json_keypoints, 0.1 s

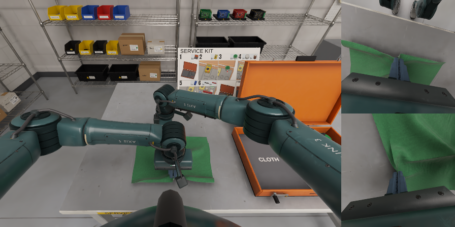R 527 18 39, -3 0 -100, -100 -1 3, 2. L 361 -9 40, 1 -1 -100, 0 100 -1, 2. Base. Head 0 43. Camera 112 0 557, 73 0 -68, 0 -100 0
{"right": {"points": [530.3, 17.8, 158.7, 537.7, 17.7, 38.4, 515.5, 17.4, 39.0]}, "left": {"points": [359.9, -8.1, 159.8, 360.9, 1.9, 39.7, 360.9, -20.0, 39.9]}, "base": [0.0, 0.0, 0.000], "head": [-0.002, 0.751]}

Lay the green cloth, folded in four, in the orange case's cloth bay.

{"right": {"points": [530.5, 17.9, 178.7, 539.2, 17.7, 58.3, 514.2, 17.4, 59.1]}, "left": {"points": [359.9, -8.2, 180.8, 360.9, 3.2, 60.7, 360.9, -21.3, 60.9]}, "base": [0.1, 0.0, 0.000]}
